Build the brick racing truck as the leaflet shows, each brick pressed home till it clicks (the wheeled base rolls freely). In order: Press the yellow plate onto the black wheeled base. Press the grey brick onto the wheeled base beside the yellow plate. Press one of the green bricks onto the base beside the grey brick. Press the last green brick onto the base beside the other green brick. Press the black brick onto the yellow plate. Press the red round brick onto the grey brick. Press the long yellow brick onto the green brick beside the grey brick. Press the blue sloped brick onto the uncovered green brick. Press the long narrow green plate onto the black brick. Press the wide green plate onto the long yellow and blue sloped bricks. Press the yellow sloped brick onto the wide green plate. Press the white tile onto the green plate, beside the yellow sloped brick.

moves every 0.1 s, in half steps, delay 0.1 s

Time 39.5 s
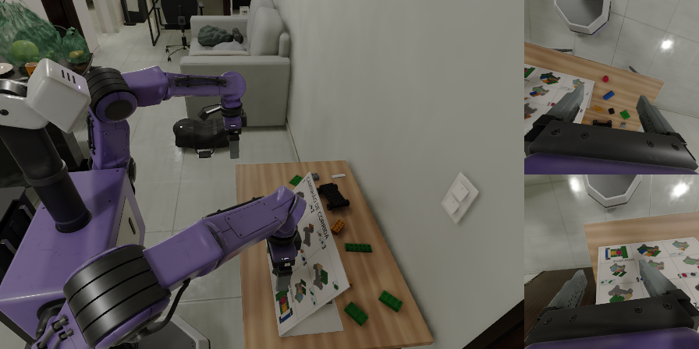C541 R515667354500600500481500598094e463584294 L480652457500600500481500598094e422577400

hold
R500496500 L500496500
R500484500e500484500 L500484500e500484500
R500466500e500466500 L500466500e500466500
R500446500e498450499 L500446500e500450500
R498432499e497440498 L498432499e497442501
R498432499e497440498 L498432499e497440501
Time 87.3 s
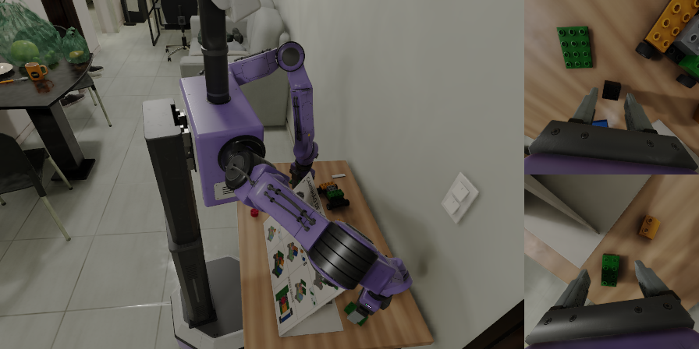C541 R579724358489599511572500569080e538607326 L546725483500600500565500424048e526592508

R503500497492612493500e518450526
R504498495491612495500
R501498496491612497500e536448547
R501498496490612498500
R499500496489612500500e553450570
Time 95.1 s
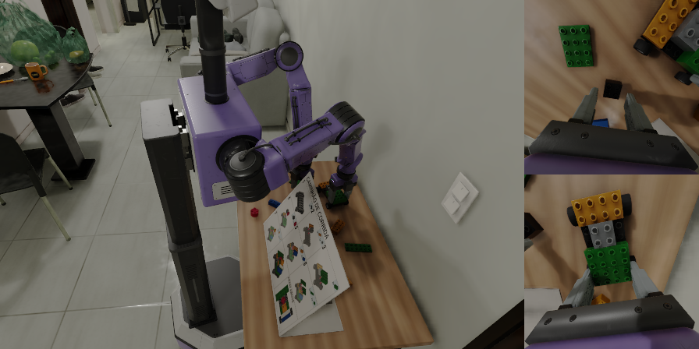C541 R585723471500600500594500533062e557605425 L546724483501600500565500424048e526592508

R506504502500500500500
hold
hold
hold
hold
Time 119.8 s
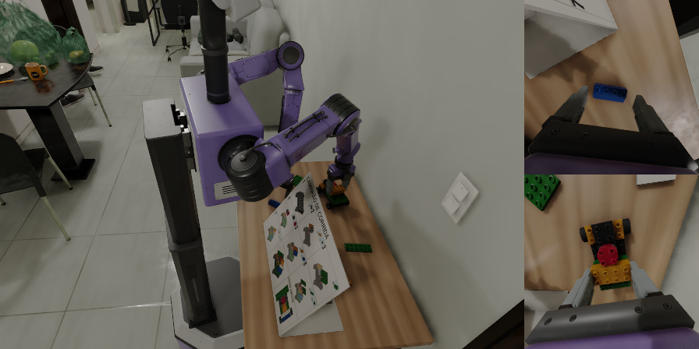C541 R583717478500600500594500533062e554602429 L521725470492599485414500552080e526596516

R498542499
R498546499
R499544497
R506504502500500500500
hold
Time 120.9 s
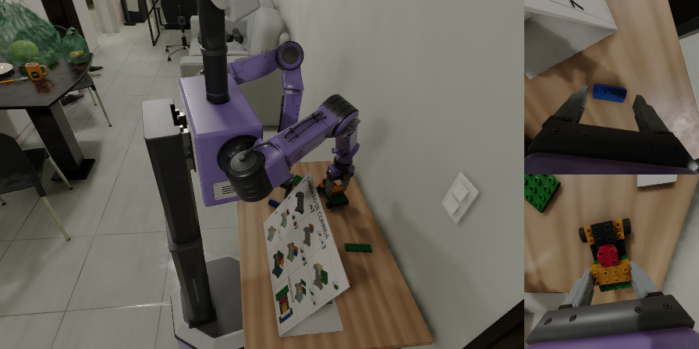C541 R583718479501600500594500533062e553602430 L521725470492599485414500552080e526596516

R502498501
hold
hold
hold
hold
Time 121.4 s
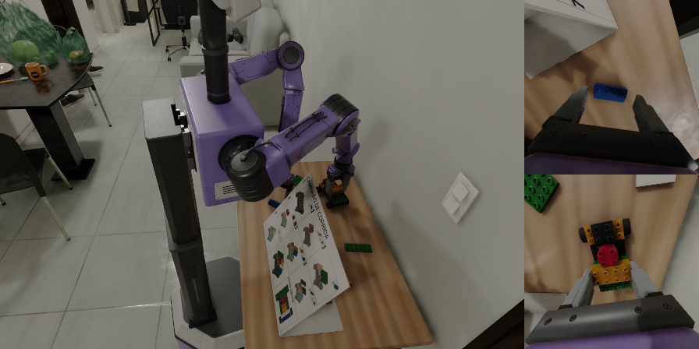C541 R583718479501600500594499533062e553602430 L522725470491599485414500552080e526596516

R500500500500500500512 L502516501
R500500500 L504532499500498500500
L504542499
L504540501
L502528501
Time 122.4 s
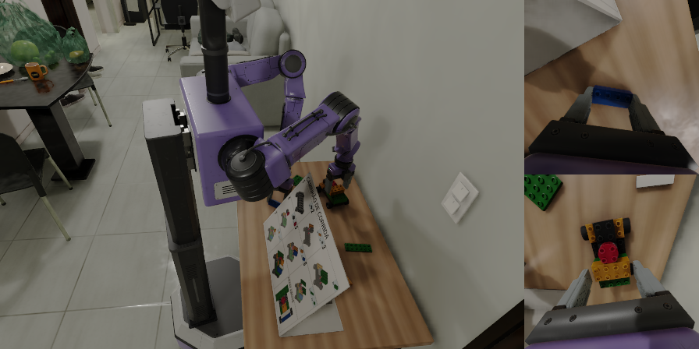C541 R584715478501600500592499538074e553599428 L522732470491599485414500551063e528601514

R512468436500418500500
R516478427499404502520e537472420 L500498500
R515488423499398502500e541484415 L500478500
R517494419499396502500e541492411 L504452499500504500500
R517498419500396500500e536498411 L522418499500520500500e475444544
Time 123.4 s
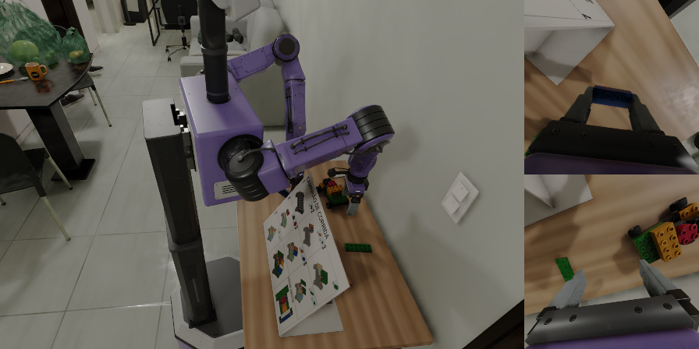C541 R589711449500600500488500599094e566594397 L534712470487599490442500581063e523595528

R517510417500394500500 L603462503500610500500e509546512
R517512417500394500500 L604470501500610500500e515548493
R517514419500394500500 L606478502500610500500e519550482
R517516419498396499500 L606482502500610500500e524552470
R517518419498396499500 L607486503500610500500e524552464
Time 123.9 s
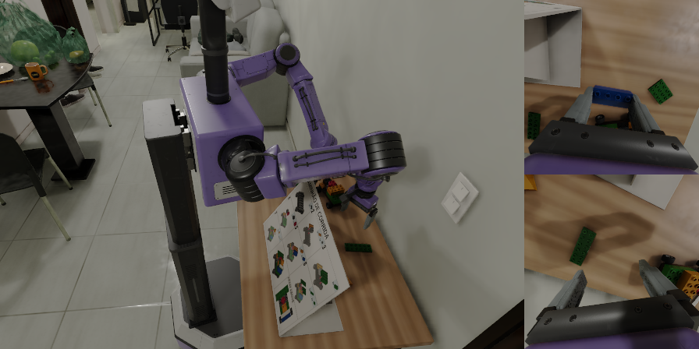C541 R593713432500600501423500564094e568599379 L556706470483599502517501598063e525605528

R517524419498396499500 L607490503501612498500e520550463
R515534423498400499500 L607494503501612498500e521552454
R514544431500408500500 L607498503501610498500e516550455
R510548448500432500500e497534463 L606504502501608498500e516556450
R507548469500458500500e501536485 L602514501501602498500e510560448
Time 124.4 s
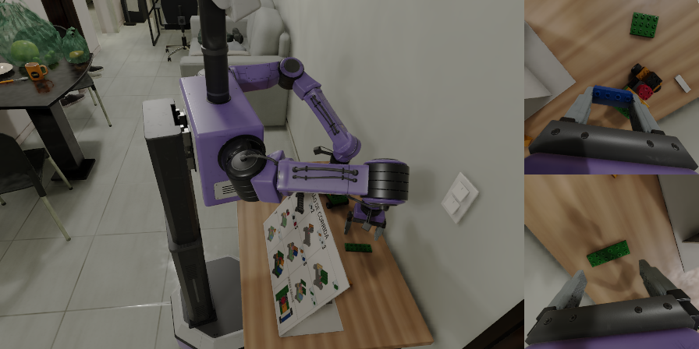C541 R596719420500600501401500513094e567606366 L574705471488599512574501568063e529615520

R504538484 L583528500501584498500
R500526494 L559538502501560498500
L533538501
L515532499
L507522498499506497500
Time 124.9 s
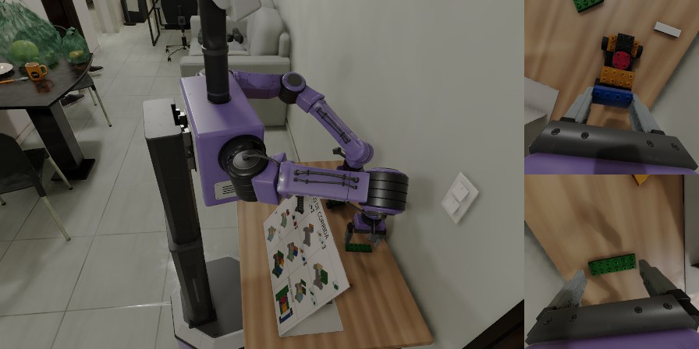C541 R596725417500600500400500504094e567610366 L586711471494599516594501534063e530624512

L501514498
hold
hold
R499500502500498500500
hold
hold
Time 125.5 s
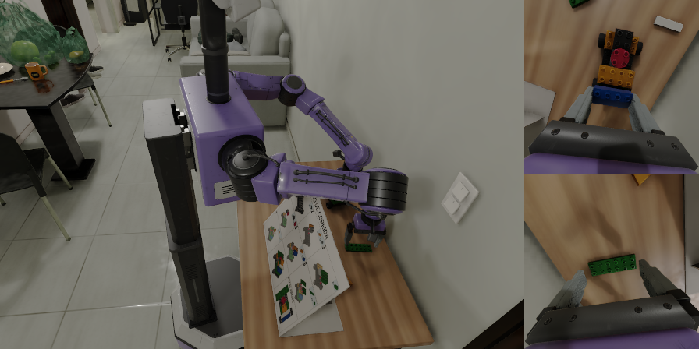C541 R596725418500600500400500504094e567610366 L586713471495599515594500533063e530625512

R500500500
hold
L501508503500502500500
L502514505
L502522505
L501524504
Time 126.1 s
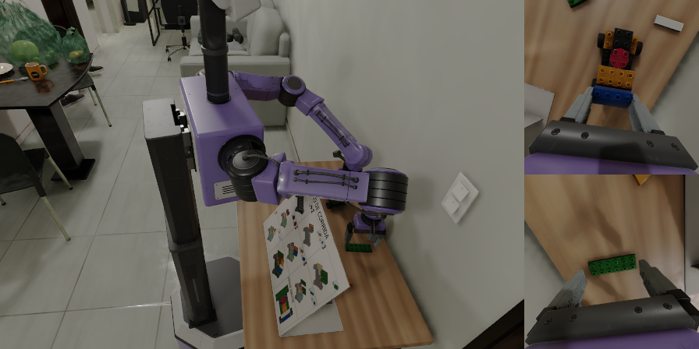C541 R596725418500600500400500503094e567610366 L586714471495599515595500532063e530626512

L499522504
L498516506
L498512506
L497512508
L498514506
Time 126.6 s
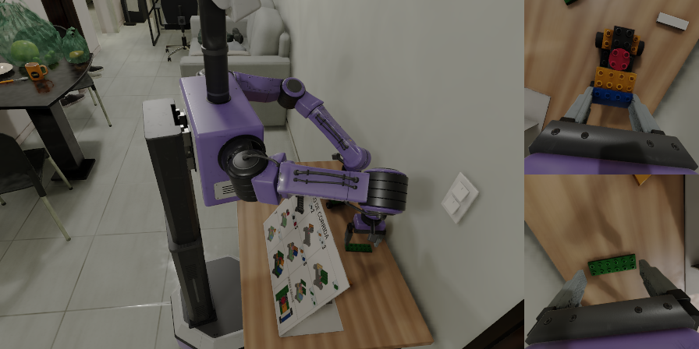C541 R596725418500600500400500503094e567610366 L586718472495599515595500532063e530627512

L498516506
L499526504
L499538502
L499542502
L499540504
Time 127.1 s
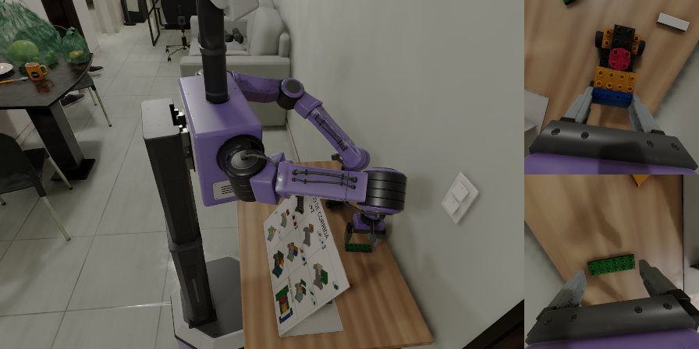C541 R595724417500600500400500503094e567610366 L586719472495599516595499532063e530628511

L499522504
L499508504500502500500e498504510
L499504504
hold
hold
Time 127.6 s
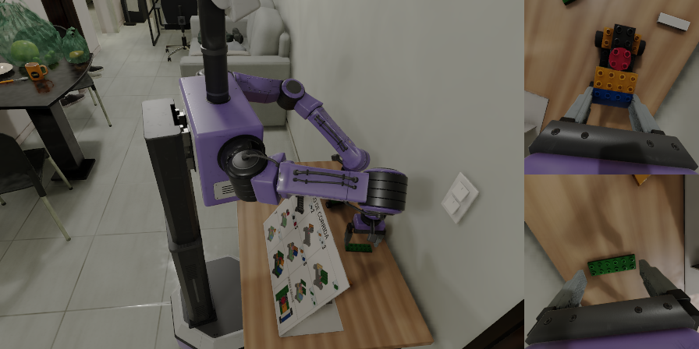C541 R596725418500600500400500503094e567610366 L585719473495599516595500532063e530628512

L500504500500500500500
hold
hold
hold
L500500500
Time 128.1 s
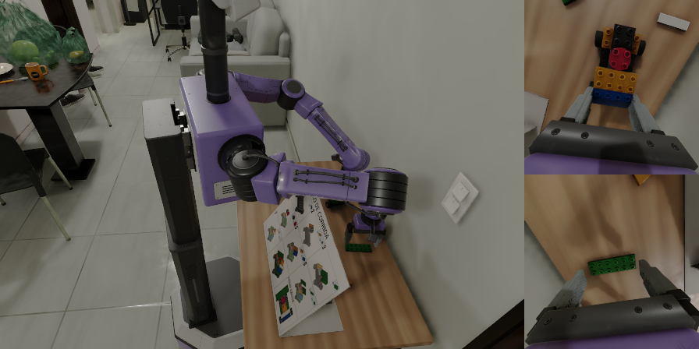C541 R596725418500600500400500503094e567610366 L586719473495599516595500532063e530628512

hold
hold
hold
R499516502 L500502500500500500511
R499530504
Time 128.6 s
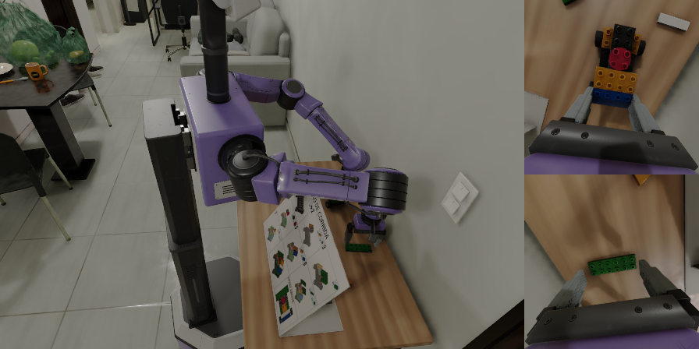C541 R596725418500600500400500503094e568610366 L585719473495599516595500532068e530628512

R499540504 L499502502
R499538502
R499526502
R499516502500500500481 L500496500
L497478501
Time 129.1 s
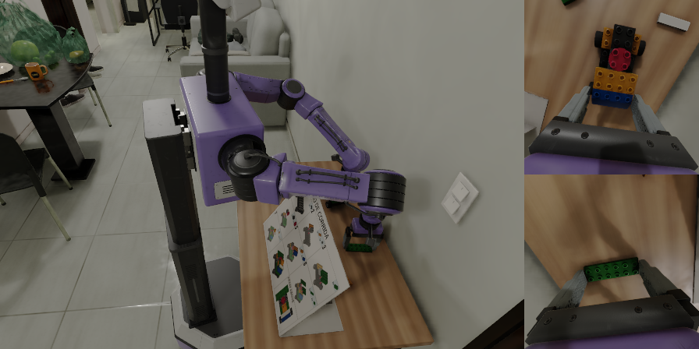C541 R596731418500600500400500503088e569613369 L585719473495599516595500532074e530628512

L494458504500498500500
L479442524498492499500
L458436544494482498500e486438586
Re500502500 L435448574492472497500e470436619
R498500499 L415468593491466497506e454446634
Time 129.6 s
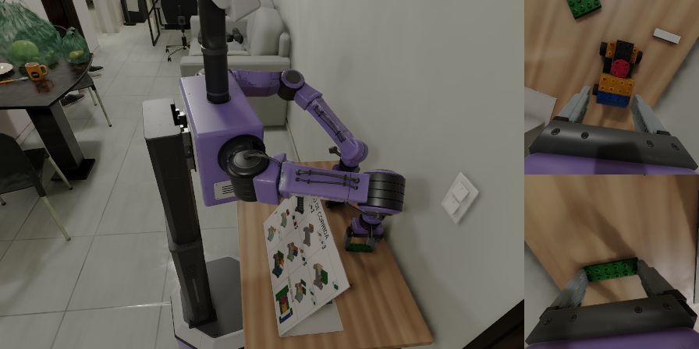C541 R596731418500600500400500503088e569614369 L581710478495599514592499538074e528619523

R498478499 L402488605491462497500e436454641
R498452506 L395504609489460496500e425468637
R496416524500498500500 L392514610489458496500e415476629
R488396551500494500500 L392520610489458496500e405484621
R480398584500488500500 L394528611489458494500e398496612
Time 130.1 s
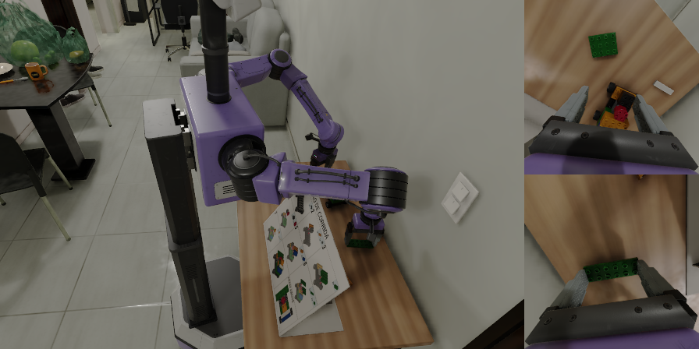C541 R595719422500600501400500502088e568608368 L560710500497600505578499563080e515612548

R472412611500484500500 L397538609491458495500e393504602
R467434633500482500500 L406550602492462493500e397514586
R465450643500482500500 L417562589493466495500e407524568
R465462649500480500500 L439566563495476496500
R464470651500480500500 L463562538
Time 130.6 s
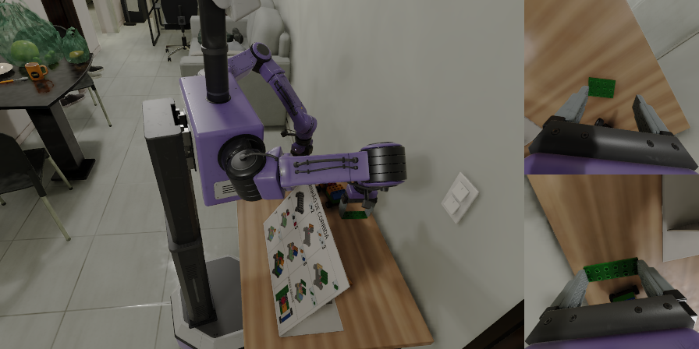C541 R590708445500600500400500491088e569601382 L545719517500600500562500578080e496615564

R462478652500480500500e498516616 L484544515
R461484654500480500500 L494528506
R461490654502480501500
R463494655502478501500 L498506499
R461500654502478501500e469550621
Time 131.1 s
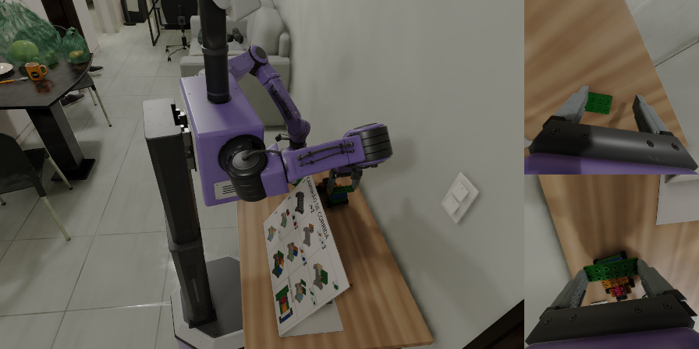C541 R583705474500600499402500478088e567605405 L543725519500600500560500580080e495618565

R464510646503480499500e462558616
R470524617503484499500
R479536582
R490538545
R497532520
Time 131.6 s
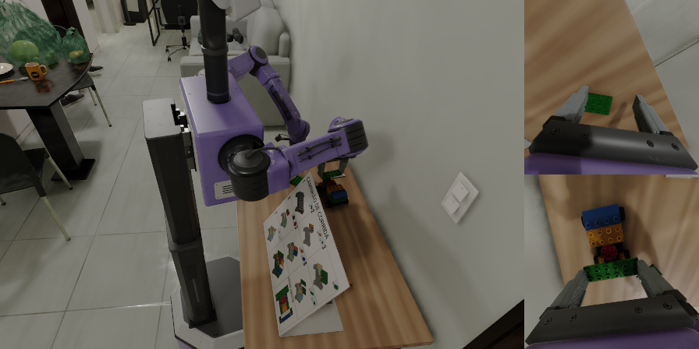C541 R578709495500600500405500468088e560615422 L543725519500600500560500580080e495618565

R500522506
R502514501 L500500500
hold
hold
hold
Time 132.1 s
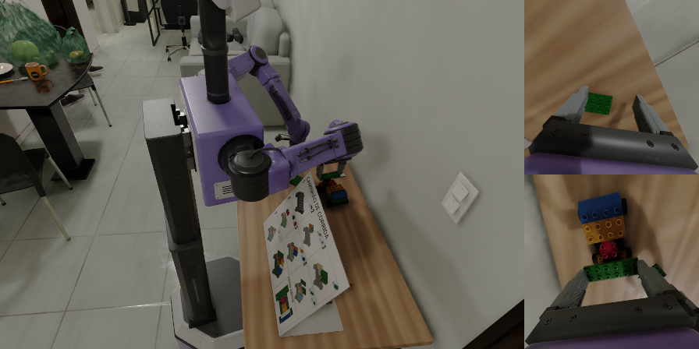C541 R578712496500600500405500468088e560618424 L543725519500600500561500580080e495618565

hold
R499510497500498500500
R498518495
R498522493
R501520492
R503514492
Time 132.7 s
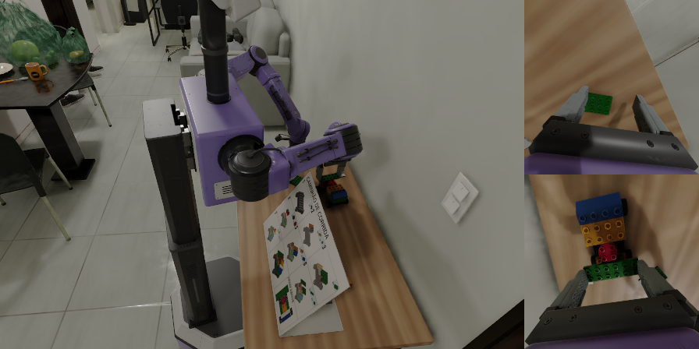C541 R578715495500600500405500468088e560619424 L543725519500600500561500580080e495618565

R503512492
R502512494
R502516494
R501524496
R501532496497500501500
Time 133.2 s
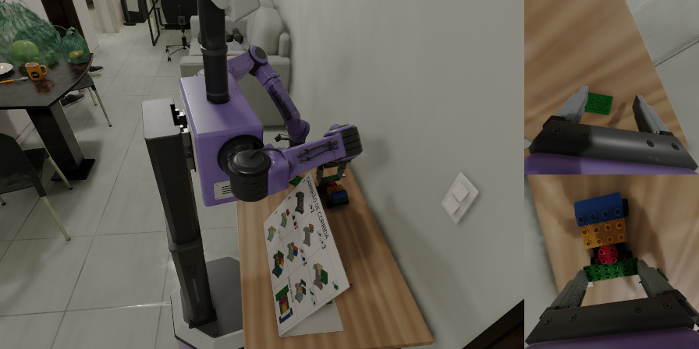C541 R578716494501600501405501468088e560620423 L542725519500600500561500580080e495618565

R501534496
R501528496
R501518496
R501510498
R501508498
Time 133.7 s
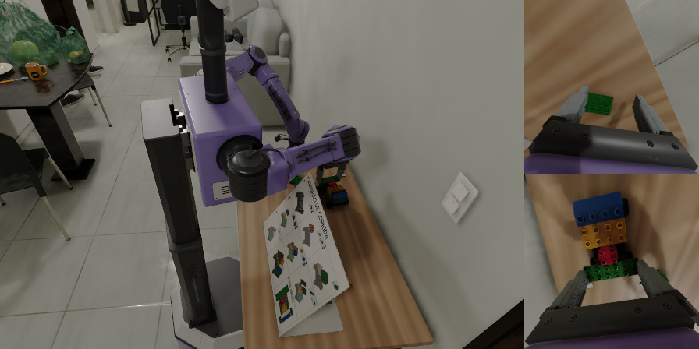C541 R578717494500600501405500468088e560620424 L542725519500600500561500580080e495618565

hold
hold
hold
hold
R502500501500500500500
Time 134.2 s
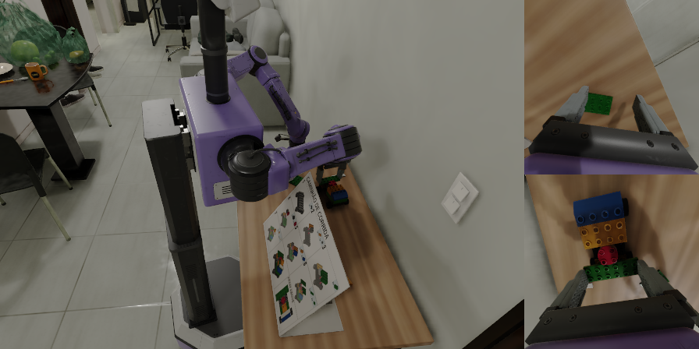C541 R578717494500600500405500468088e560620424 L543725519500600500561500580080e495618565

hold
hold
hold
R500500500
hold
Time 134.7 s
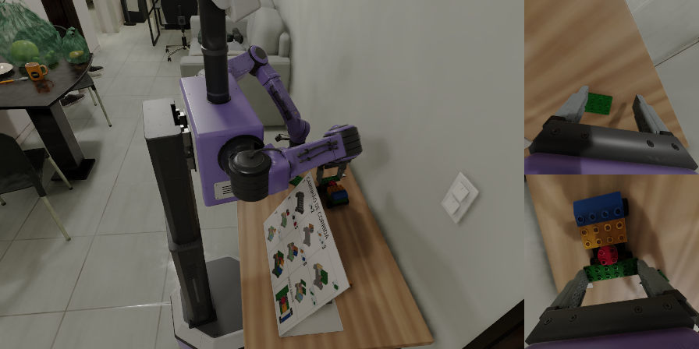C541 R578717494500600500405500468088e560620424 L543725519500600500561500580080e495618565

hold
hold
R500500500500500500510 L501498498
R499502497 L503490491
R499506496 L508482477
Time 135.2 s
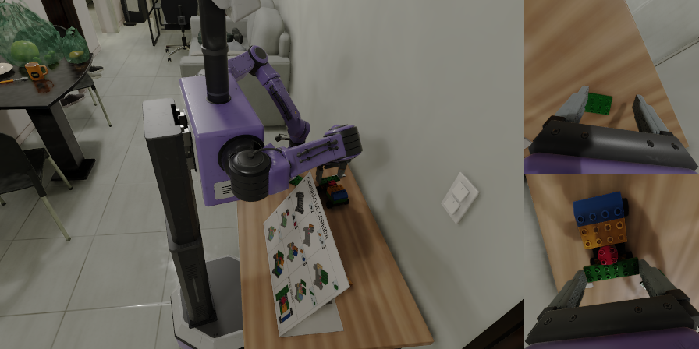C541 R578717494500600500405500468094e560620424 L543724518500600500560500580080e495618565

L515480452
L521486431
L520500433e552508463
R501500498500498500500 L517514449
R500486489500494500500 L510518472
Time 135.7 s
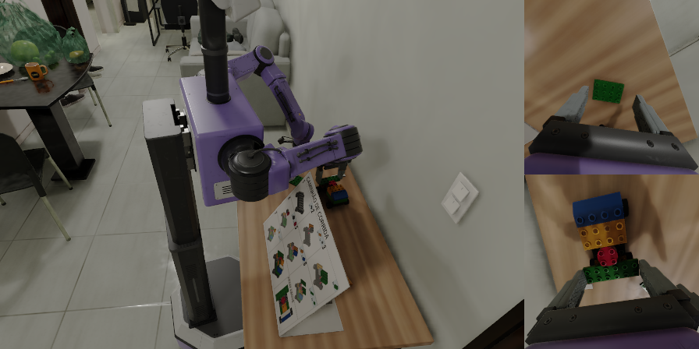C541 R578717494500600500405500467094e560620423 L546723508500600500561500580080e503617560

R498474476500488500500 L505516487
R500466441502472501500
R499468402503456503500
R501476368505442504500e548452373
R499484351507434505460e544464354
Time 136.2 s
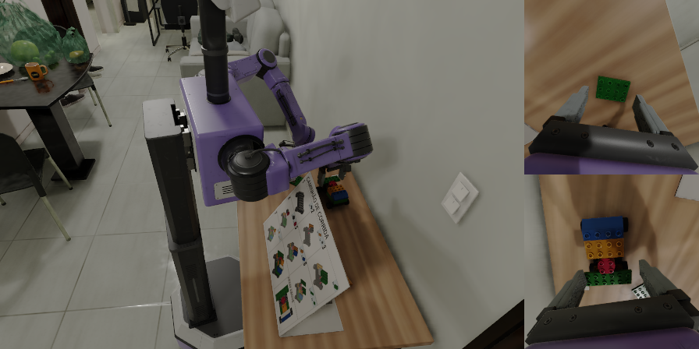C541 R578712479499600502416500446094e565612412 L547725507500600500561500580080e504618558

R497492344506430506460e534474342
R495496343506430506460e522486340
R496500341504428508484e509496340
R496502341504428508500e497502344
R497504337504428508500e485506348
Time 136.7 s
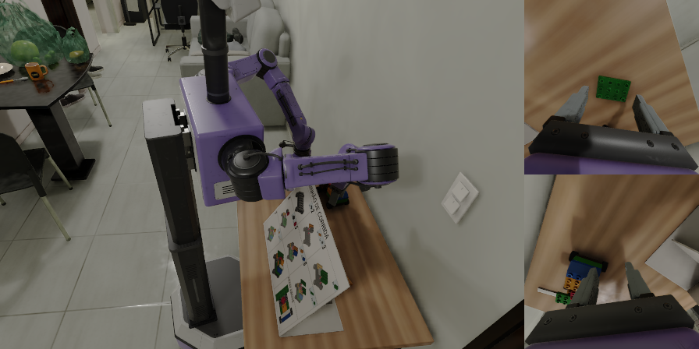C541 R578711449494600504449500414048e570609382 L547725507500600500561500580080e505618558

R497506337504428508500e474510350 L500500500
R497508337502428507500e463516355
R495510337501428509500
R495512337499428508500
R498514335499428508500
